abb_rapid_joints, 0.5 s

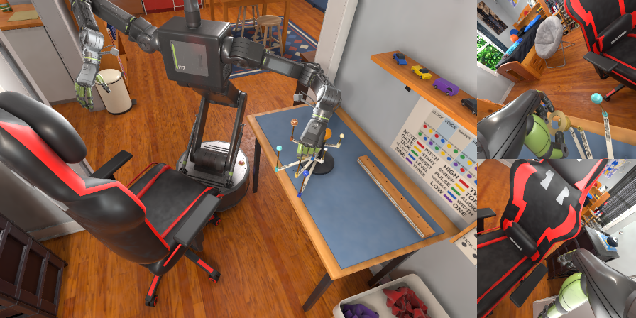R joints -1 120 8 136 83 -50 62, 380 -289 989, 0 0 -100, 100 0 0, 96, tips 15 -12 123, 21 106 124, 4 106 125, -13 107 122, -28 104 102. L joints -38 68 57 97 90 -73 -26, 354 560 898, 1 1 -100, -97 24 -1, 25, tips 16 -20 106, 16 -74 107, 6 -44 64, -10 -43 57, -22 -41 52. Torso joints 340. Base. Camera 1065 530 1604, -64 -21 -74, -30 95 -1
T_ROB_R: MoveAbsJ [-0.8,120.2,8.1,136.4,82.8,-50.1,61.5], vmax, fine, tool0;
T_ROB_R: g_MoveTo 96.0;
T_ROB_R: Set_thumb [14.9,-12.1,123.1];
T_ROB_R: Set_index [21.1,105.7,124.2];
T_ROB_R: Set_middle [3.9,106.3,125.3];
T_ROB_R: Set_ring [-12.5,106.7,121.6];
T_ROB_R: Set_little [-28.1,104.4,102.2];
T_ROB_L: MoveAbsJ [-38.5,68.0,56.7,97.0,89.7,-73.3,-25.7], vmax, fine, tool0;
T_ROB_L: g_MoveTo 24.5;
T_ROB_L: Set_thumb [16.3,-19.8,106.5];
T_ROB_L: Set_index [16.4,-74.3,107.2];
T_ROB_L: Set_middle [6.1,-44.3,64.1];
T_ROB_L: Set_ring [-9.6,-42.7,57.2];
T_ROB_L: Set_little [-21.6,-40.7,52.4];
Set_torso [340.4];
Set_base [0.0,0.0,0.0];

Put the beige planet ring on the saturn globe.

T_ROB_R: Set_thumb [14.9,-12.0,123.1];
T_ROB_L: MoveAbsJ [-38.7,66.1,54.6,98.3,88.5,-71.2,-26.0], vmax, fine, tool0;
T_ROB_L: g_MoveTo 9.0;
T_ROB_L: Set_thumb [16.0,-22.6,106.1];
T_ROB_L: Set_index [16.7,-71.1,106.8];
T_ROB_L: Set_middle [6.1,-44.4,64.1];
T_ROB_L: Set_ring [-9.7,-42.9,57.0];
T_ROB_L: Set_little [-21.3,-40.7,52.4];
